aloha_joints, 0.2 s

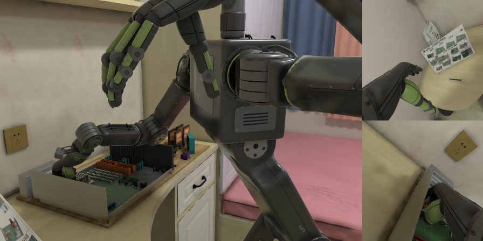R joints 26 25 -40 100 -1 -96 76, 498 -211 58, 1 0 -100, 76 -65 0, 18, tips 15 24 125, 16 71 126, 6 43 74, -10 40 66, -21 39 59. L joints 89 104 -40 120 104 -96 21, 285 431 472, 0 -2 -100, -100 0 0, 96, tips 15 12 123, 21 -106 124, 4 -106 125, -13 -107 122, -28 -104 102. Torso joints 458. Base. Camera 356 795 531, -23 -94 -25, -97 24 -1
[1.547, 1.815, -0.705, 2.096, 1.817, -1.668, 0.374, 1.00, 0.015, 0.012, 0.123, 0.021, -0.106, 0.124, 0.004, -0.106, 0.125, -0.013, -0.107, 0.122, -0.028, -0.104, 0.102, 0.456, 0.437, -0.698, 1.750, -0.011, -1.672, 1.327, 0.19, 0.015, 0.024, 0.125, 0.016, 0.071, 0.126, 0.006, 0.043, 0.074, -0.010, 0.040, 0.066, -0.021, 0.039, 0.059, 0.458, 0.000, 0.000, 0.000]

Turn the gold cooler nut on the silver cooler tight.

[1.547, 1.815, -0.704, 2.097, 1.817, -1.668, 0.374, 1.00, 0.015, 0.012, 0.123, 0.021, -0.106, 0.124, 0.004, -0.106, 0.125, -0.013, -0.107, 0.122, -0.028, -0.104, 0.102, 0.420, 0.501, -0.658, 1.787, 0.021, -1.651, 1.308, 0.17, 0.015, 0.024, 0.124, 0.015, 0.068, 0.125, 0.006, 0.043, 0.074, -0.010, 0.040, 0.066, -0.021, 0.039, 0.060, 0.458, 0.000, 0.000, 0.000]
